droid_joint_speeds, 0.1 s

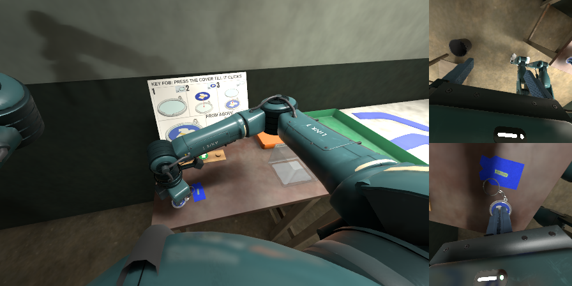R joints 83 15 -99 108 -100 82 -19, 352 8 17, 1 0 -100, -92 -39 -1, 4. L joints 101 -11 64 99 74 115 87, 352 455 301, 0 0 -100, 0 -100 0, 110. Torso joints 385. Base. Head -20 43. Camera 106 -29 468, 69 -25 -68, -34 -94 0

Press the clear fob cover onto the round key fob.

[0.12, 0.02, 0.11, 0.11, 0.12, 0.10, 0.05, 0.94, 0.01, -0.01, -0.01, 0.03, -0.02, 0.00, -0.03, 0.00, 0.000, 0.000, 0.000, 0.00, 0.00, 0.00]
